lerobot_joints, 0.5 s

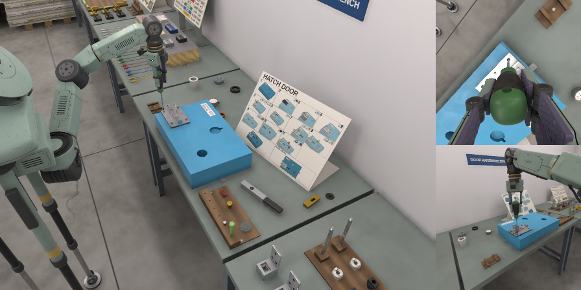R joints -72 120 80 69 64 108 -138, 696 289 270, 0 0 -100, 73 69 0, 31. Torso joints 607. Base. Camera 349 -979 1042, 33 67 -67, 89 -45 0
{"j1.pos": -71.5, "j2.pos": 119.6, "j3.pos": 80.3, "j4.pos": 69.2, "j5.pos": 64.5, "j6.pos": 108.3, "j7.pos": -137.8, "grip.pos": 25, "t1.pos": 607.5, "forward.pos": 0.0, "left.pos": 0.0, "turn_left.pos": 0.0}

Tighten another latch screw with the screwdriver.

{"j1.pos": -71.9, "j2.pos": 117.3, "j3.pos": 78.3, "j4.pos": 70.8, "j5.pos": 66.6, "j6.pos": 108.4, "j7.pos": -119.1, "grip.pos": 1, "t1.pos": 607.5, "forward.pos": 0.1, "left.pos": 0.0, "turn_left.pos": 0.0}
